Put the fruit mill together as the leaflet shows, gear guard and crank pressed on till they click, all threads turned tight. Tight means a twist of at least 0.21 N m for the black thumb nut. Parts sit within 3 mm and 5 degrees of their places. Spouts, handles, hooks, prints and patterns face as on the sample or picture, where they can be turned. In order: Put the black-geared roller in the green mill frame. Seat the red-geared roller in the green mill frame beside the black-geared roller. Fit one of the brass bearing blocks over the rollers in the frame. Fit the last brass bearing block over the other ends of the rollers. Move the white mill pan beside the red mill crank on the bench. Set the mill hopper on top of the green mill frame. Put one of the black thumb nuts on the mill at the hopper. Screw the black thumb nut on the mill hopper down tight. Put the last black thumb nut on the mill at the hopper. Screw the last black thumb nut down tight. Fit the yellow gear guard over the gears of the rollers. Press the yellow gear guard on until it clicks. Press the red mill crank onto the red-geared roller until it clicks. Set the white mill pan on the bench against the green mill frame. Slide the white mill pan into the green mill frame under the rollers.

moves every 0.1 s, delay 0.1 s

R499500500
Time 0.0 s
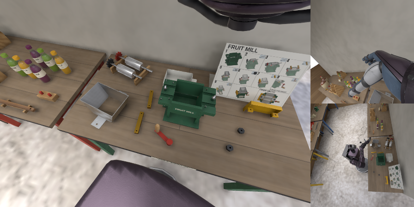C557 R475507304405525519517492598081t513490603i518589604m503590605r489590602l476588586e577498257 E531557

B500501502
B501502508
B503504516
B504507524
B505510531
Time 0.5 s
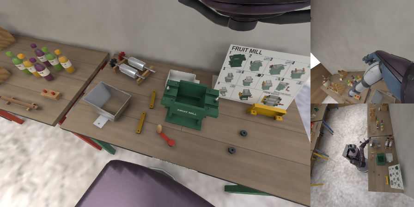C557 R475507304405525519518492598081t513490603i518589604m503590605r489590602l476588586e577499257 E531557

B506512539
B507514546
B508516553
B509517558
B510519565
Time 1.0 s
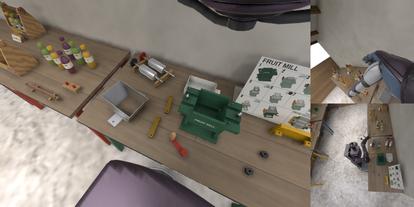C557 R475507304405525519518492598081t513490603i518589604m503590605r489590602l476588586e578499255 E531557

B510521570
B510523574
B511524577
B512524580
B512524582
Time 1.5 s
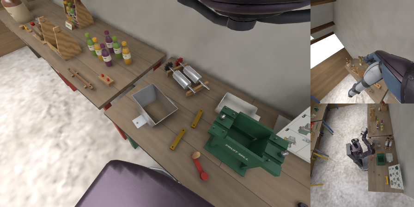C557 R475507305405525519517492598081t513490603i518589604m503590605r489590602l476588586e579499254 E531557

B512525584
B512526585
B512526585
B512526583
B512525582
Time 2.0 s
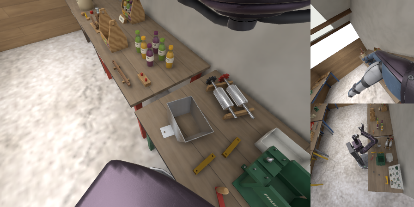C557 R475507304405525519517492598081t513490603i518589604m503590605r489590602l476588586e579498253 E531557

B511524579
B511523577
B511522573
B510521569
B509519563
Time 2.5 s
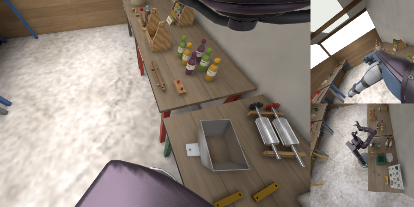C557 R475507304405525519518492598081t513490603i518589604m503590605r489590602l476588586e579499254 E531557

B508517558
B508515552
B507513545
B506511538
B505510531
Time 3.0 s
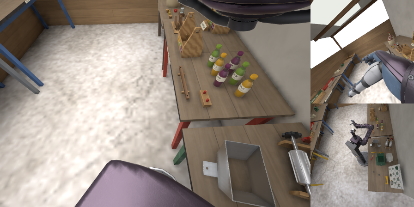C557 R475507304405525519518492598081t513490603i518589604m503590605r489590602l476588586e578499255 E531557

B504507522
B502504515
hold
hold
hold
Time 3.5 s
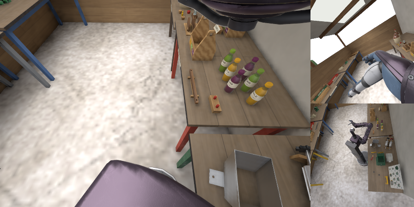C557 R475507304405525519518492598081t513490603i518589604m503590605r489590602l476588586e577499257 E531557

hold
hold
hold
E491499
E471496
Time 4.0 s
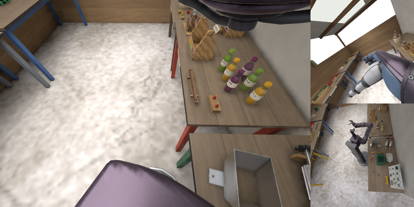C557 R475507304405525519517492598081t513490603i518589604m503590605r489590602l476588586e577499257 E531557

E444493
E415489
E388486
E364483
E346481
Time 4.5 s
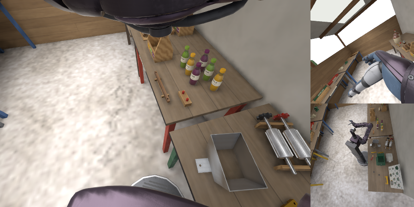C554 R450508289405525482480492598081t513490603i518589604m503590605r489590602l476588586e562499283 E509554

E334480
E330479
E331479
E340480
E355482
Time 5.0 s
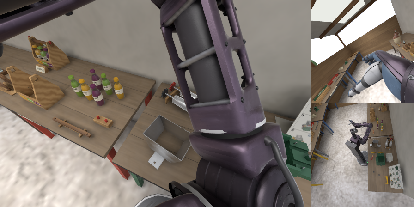C548 R425510227453525415412492546081t513490603i518589604m503590605r489590602l476588586e500501310 E459548

E377485
E403488
E434492
hold
hold
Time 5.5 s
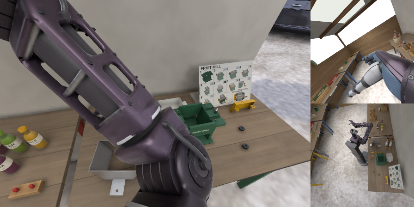C544 R439511186507525403401492491081t513490603i518589604m503590605r489590602l476588586e457503296 E426544

hold
hold
hold
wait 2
R502497499497498495500t500509501i500491501m500491500r500491500l500493504
R504493498493495489500t500506502i500496501m500498500r500494500l500496502
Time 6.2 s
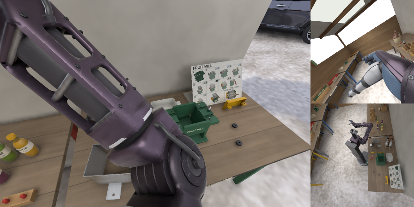C544 R440511183510525404401493488081t513490603i518589604m503589605r489590602l476588586e455503295 E424544

R506486499487490480500t501528503i500486503m500491500r500493500l500495503
R507480501482487474500t500504500i500496500m500495500r500495500l500496502
R506473506478484468500t500500499m500495500e483528511
R504468510475483466500t500492498i500502498m500497500r500497500e483531511
R500463517473482465500t500500499i500501500e483535512
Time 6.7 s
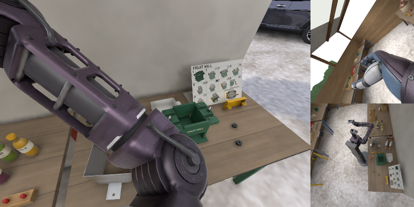C544 R444501185533489406410526465064t513502605i518578606m503580605r490579602l476580590e449512298 E424544

R495461523473482466500t501527498i500487500m500491499r500499500e483538510
R488461531472481467500t500500499i500499500m500499500
R482461538471481468500t500494499
R477464545470482469500
R473467550470483470500
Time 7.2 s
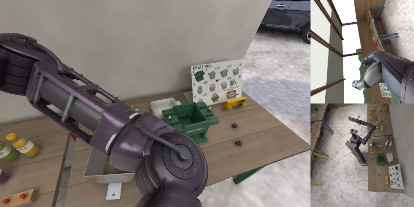C544 R439479201534429438450542424059t513505604i518576606m503577605r490578602l476579590e442530303 E424544

R469474553471484473500t500498500
R467480555472485476500e495542503
R466486557472486478500e496542501
R465492558472487480500
R464498558473489481500
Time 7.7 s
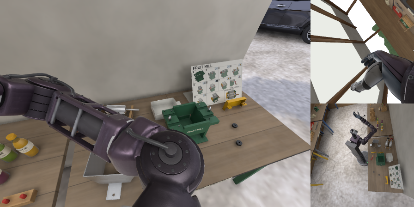C544 R422467231504401487487512402064t513501604i518578605m503578605r490578602l476579590e438551306 E424544

R464502558474490483500e502533500
R464508558474491484500e505530503
R467512557474491486500e506528503
R468518557475492486500
R469521557475493487500
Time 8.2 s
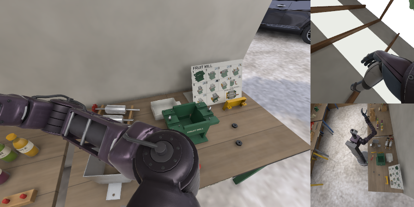C544 R403471262475408530502469405064t513501604i518578605m503578605r490578602l476579590e439568306 E424544

R470526556475494488500
R472529555476495489500
R475533554476496490500
R477536553476497491500e509524499
R479540552476497492500e510523499
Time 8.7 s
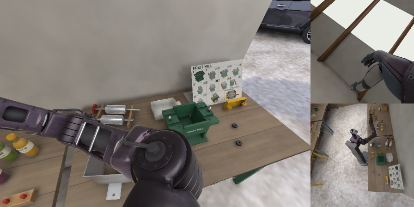C544 R388486292454434560500432426064t513501604i518578605m503578605r490578602l476579590e443582306 E424544

R482543551476498492500
R485546550476499492500
R487548548477499492500
R490550546477500493500
R493552545477501494500
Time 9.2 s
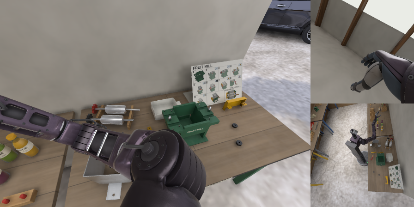C544 R379510319445470578491409459064t513501604i518578605m503578605r490578602l476579590e449593305 E424544

R496554543477502494500e513519497
R498556541478503495500e514518498
R502558540478504495500
R505559538478504495500
R508560536478505495500
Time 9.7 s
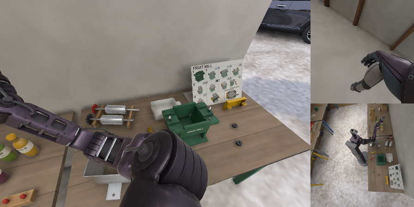C544 R377540341447507585481402497064t513501604i518578605m503578605r490578602l476579590e455603303 E424544

R511560534479506495500
R514562532479506496500
R517562530480507496500e515515496
R520562527480508496500e515514496
R524561525480509496500
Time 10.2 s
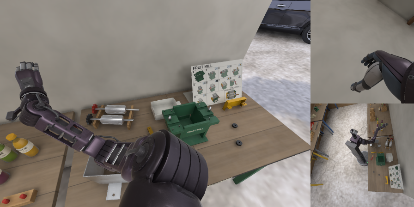C544 R384572358457541580476409534064t513501604i518578605m503578605r490578602l476579590e462612300 E424544

R527561523480509496500
R529560521481510496500e516512496
R532560519482511496500e518511500
R535559517482512496500e518511499
R539559515482512496500
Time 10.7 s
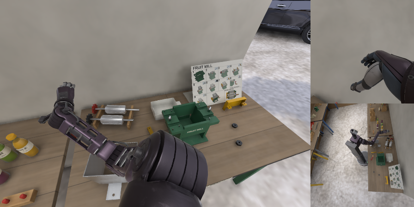C544 R398605369474569568479427565064t513501604i518578605m503578605r490578602l476579590e471618298 E424544

R541557512482512496500
R544556509483513496500
R545554507484514496500
R543548505486514496500
R539541503488512497500
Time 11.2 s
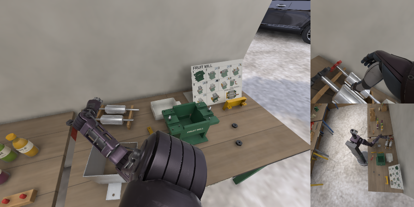C544 R420634375492587548492451587064t513501604i518578605m503578605r490578602l476579590e479623295 E424544

R529530501491509498500
R519519500494506498500
R510509500497503499500
hold
hold
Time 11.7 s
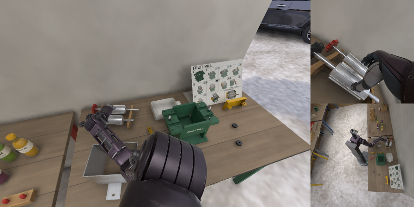C544 R431646375499593538501462593064t513501604i518578605m503578605r490578602l476579590e483625293 E424544

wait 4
R500499498
hold
R500499498
hold
hold
R498506501
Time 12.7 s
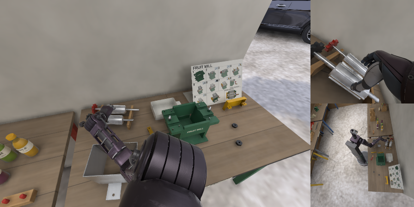C544 R431645375499593538501462593064t513501604i518578605m503578605r490578602l476579590e483626293 E424544

R495514502e498497506
R493520504500501499500e499496510
R494522505e498495510
R496521506e497496508
R498518505
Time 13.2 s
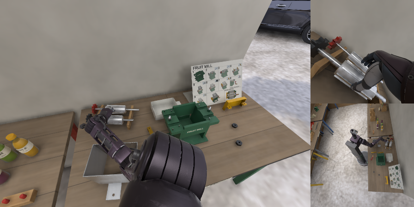C544 R429653377500593538502462592064t513501604i518578605m503578605r490578602l476579590e482624295 E424544

R500515505
R500512504
R500507502
hold
hold
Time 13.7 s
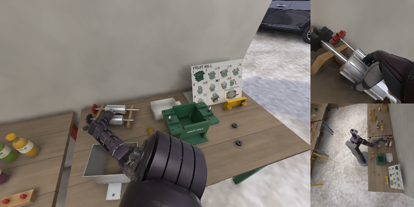C544 R428660380500593538502462593064t513501604i518578605m503578605r490578602l476579590e481623297 E424544

Rt500506500i500496500m500495500r500495500l500496501
hold
Rt500506500i500496500m500495500r500495500l500496501
Rt500505500i500495500m500495500r500495500l500493501
Rt500499500m500495500r500495500
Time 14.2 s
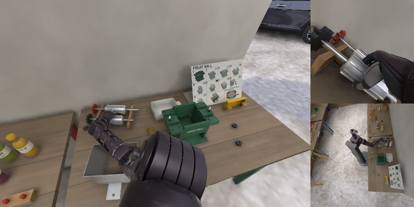C544 R429660380500593538502462593054t513506604i518573605m503572605r490573602l476575591e481623297 E424544

Rt500499500i500495500m500495500r500495500l500495500
Ri500495500m500495500r500495500l500496500
Ri500495500m500495500r500495500l500496500
Ri500495500m500499500r500495500l500501500
Ri500495500m500501500r500495500
Ri500495500r500499500
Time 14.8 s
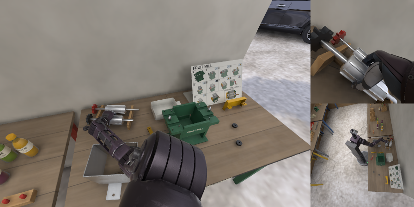C544 R428660380500593538502462592049t513505604i518565606m503566606r490565602l476568592e481623297 E424544

Rt500508500i500497499m500497499r500499500
Rt501520499i500492499m500494499r500497499
Rt502531495i499486497m500491498r500496499l500499500
Rt502532494i499484496m500491498r500495499
Rt502531493i499482496m500490498
Rl500499500
Ri500482496r501494499
Rl500498500
hold
R500496500
R500489500
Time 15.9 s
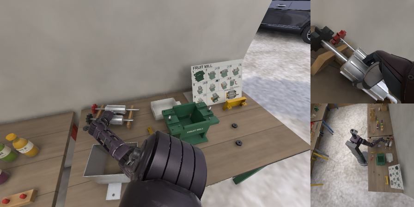C544 R429660380500593538502462593044t513508604i518564605m503565605r490565602l477568592e481623298 E424544

R500479499
R500467499
R501462497
R501467497t500532493r500495499l500498500
R501479498
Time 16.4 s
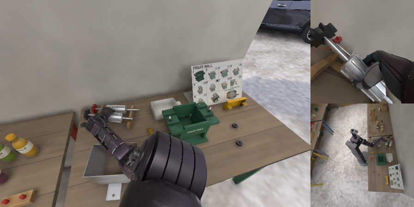C544 R429651379500593538502462593044t514508604i517564605m503564606r490564602l477567592e481623297 E424544

R500489499
hold
hold
Rt499532493l500498500
hold
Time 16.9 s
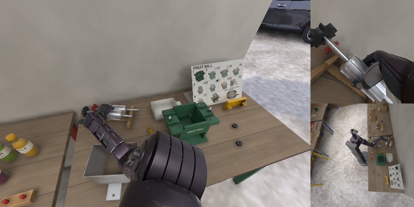C544 R429646379500593538502462593044t514508604i517564605m503564606r490563602l477565592e481623297 E424544

hold
R509492498499501499500
R519487498499501498500
R533479497499502496500t498532493m501491497e514506497
R544473497499503495500e515508493
R552469497499503494500e515507492
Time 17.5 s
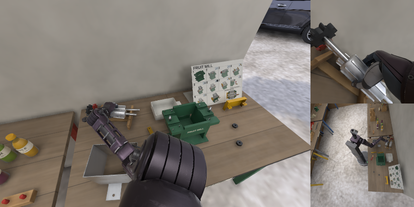C544 R438642379504593536502464593044t514508604i517564605m503564605r490563602l477565592e484624296 E424544

R556467498499503493500e514506493
R557466497499502494500e514505494
R558466497500501495500e506505491
R560468497501500496500t497532493l501498500e509505491
R561471496502498496500e513505494
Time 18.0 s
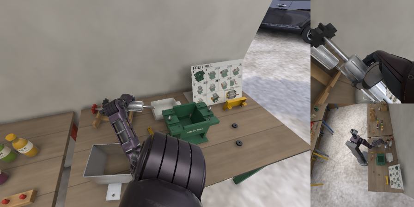C544 R465627379513593535502464593044t514508604i517564605m504564605r490563602l477565592e491628292 E424544

R561473496502497497500e520505498
R563475495503496498500
R563476495503495498500
R563477495504495499500
R563481494504494500500e559497497
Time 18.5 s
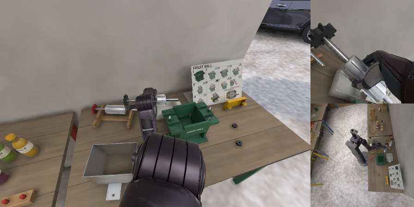C544 R496616378514591540494460592044t513507604i517564605m504564605r490563602l477565592e503630291 E424544

R564487493505492501500e565495488
R564497491507489502500e565493472
R562508489508487504500
R556517488509486505500
R549521489509487505500
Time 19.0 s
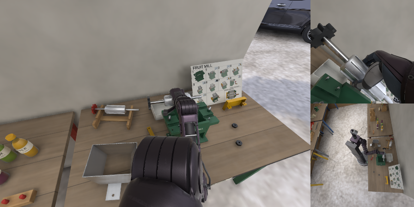C544 R527615375502586551480450584044t513507604i517564605m504564605r490563602l477565592e533627281 E424544

R536517491507490505500
R524511494505494504500
R510504496503497502500
R502500498
R498497498
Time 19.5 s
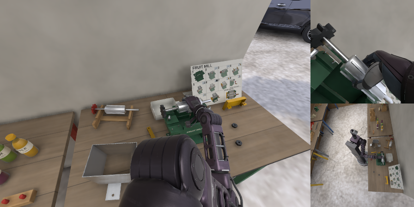C544 R541623373490581558473441576044t512507604i517563605m504563605r490563602l477565592e548620267 E424544

Ri500484496l499499500
hold
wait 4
R497497498
hold
hold
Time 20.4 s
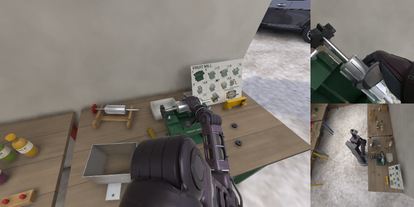C544 R540623373490581558473441576044t512507604i518563605m504563605r490563602l476565592e549620266 E424544

R499496498l501498500
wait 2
R498502497
R498507496
R498510496500501499500
R498509497
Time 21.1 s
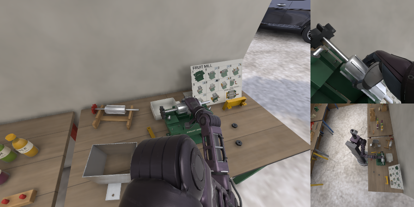C544 R540625373490581558473441576044t512507604i518563605m504563605r490563602l477565592e548620266 E424544

R498508497
R499507498
R499508498e495503500
R499507498e495503500
R499506498t500533493l499498500e497502499
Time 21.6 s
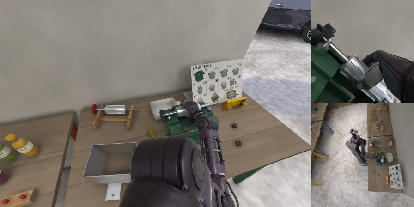C544 R540631372491581558473442577044t512507604i518563605m504563605r490563602l477565592e546622264 E424544

R499505498e499500499
hold
R499499498
hold
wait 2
R499499498501500500500t499517499i500492499m500496499r500498500
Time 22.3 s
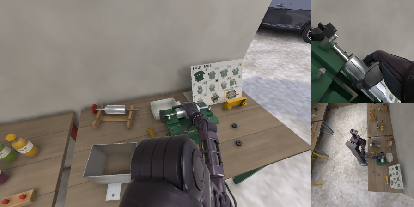C544 R540634372491581558473442577044t513507604i518563605m504563605r490563602l476564592e545622264 E424544

R499499498t500501500i500500501m500499500r500500501l499500500
Rt500498500i500502500m500502500r500502500l500502500
Rt500497500i500504500m500504500r500504500l500504500
Rt500493500i500512499m500512500r500510499l500511500
Rr500513499l500512499
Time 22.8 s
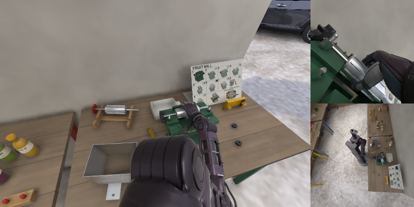C544 R540633373491580559473441576051t513503604i518567606m504566605r490567603l476567592e545622264 E424544

Rt499498500i500507500r500509499l501508499
Rt499503500i500505500m500502500r500504500
Ri500505500e493505503
Rt500503500i500506499r500499500e479512507
Ri499507499e467517512
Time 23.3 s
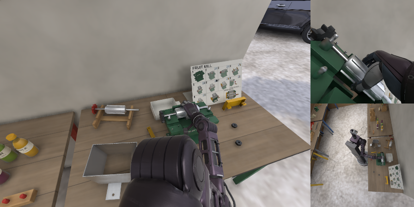C544 R540633373491580559473441576060t513501604i518572606m504576606r490577602l477577591e544623265 E424544

Re462517516
Rt500501500i499500500e461515518
Ri500498500e461512521
R499497498e468509519
R499493495i501498500e483504509
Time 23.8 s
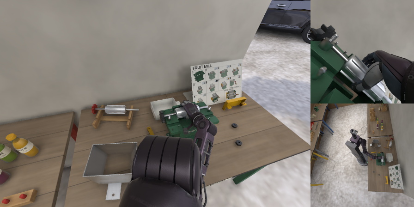C544 R540633373490580559473441576061t513502604i517577605m504576606r490576602l477577591e526630272 E424544

R500487490e497501499
R501480485e502499495
R502478483e500500497
R501481486
R500488491
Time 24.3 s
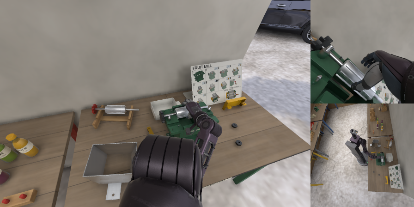C544 R541626367491580559473441576060t513503604i518575605m504576606r490576602l477577591e522631273 E424544

R499494495
R499498498
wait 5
R499500500
hold
hold
R499499499
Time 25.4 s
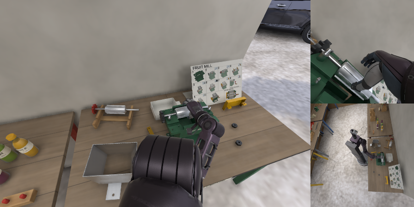C544 R542624365491580559473441576060t513503604i518575605m504576606r490576602l477577591e523631272 E424544

hold
R496497501t500499500i500501500m500501499r500501500l500501500
R490491506500501500500
R480484513m500501500
R469477520499501500500e486501527
R456476523499502500500e475501531
R444481522500502501500e462501527
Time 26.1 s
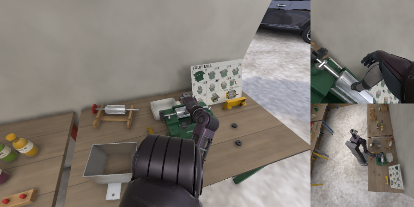C544 R535618370491581559474441577062t513502604i518576605m504577605r490577602l477577591e520631278 E424544

R437489519500502501500e453500518
R434497515500503501500e446498510
R433503513500503501500e442496502
R434508511500503501500e441493495
R434512510500504501500
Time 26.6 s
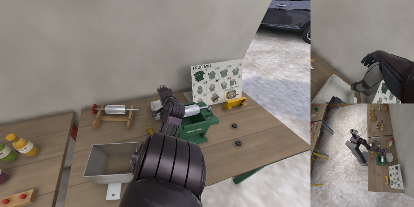C544 R505614380493581558479442578062t513502604i518576605m504577605r490577602l477577591e496631286 E424544

R434515509500504501500
R435518508500504501500e466491485
R436521508500504501500e482495488
R438524508499505502500e487496492
R438526508499505502500e484492497
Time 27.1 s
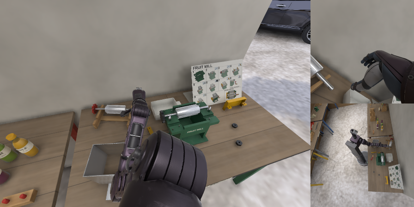C544 R473622385495581558486442580062t513502604i518576605m504577605r490577602l477577591e475626280 E424544

R440528508500506502500e481490501
R441530509500506502500e477486506
R444532509500506502500e475483511
R449532509499506502500e477482517
R458528507500504501500e483484519
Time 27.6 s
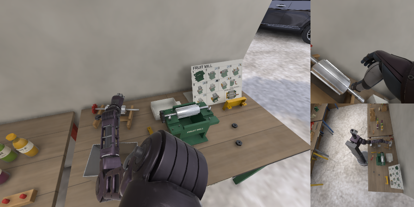C544 R443637389499582558496442582062t513502604i518576605m504577605r490577602l477577591e465620281 E424544

R470520505500503501500
R482512503500502501500
R493505501
hold
R501500499
